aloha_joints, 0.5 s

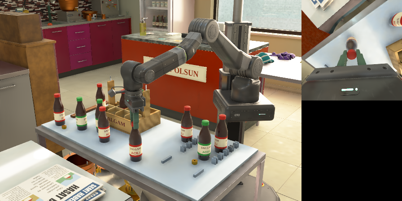R joints 50 66 36 0 78 22, 469 -591 175, 0 0 -100, -95 -30 0, 28. Torso joints 499. Base. Camera 1703 -574 724, -94 4 -34, 5 100 -2
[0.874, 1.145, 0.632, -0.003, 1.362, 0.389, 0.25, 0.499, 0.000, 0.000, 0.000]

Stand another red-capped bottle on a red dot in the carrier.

[0.880, 1.102, 0.610, -0.002, 1.428, 0.383, 0.00, 0.499, 0.000, 0.000, 0.000]
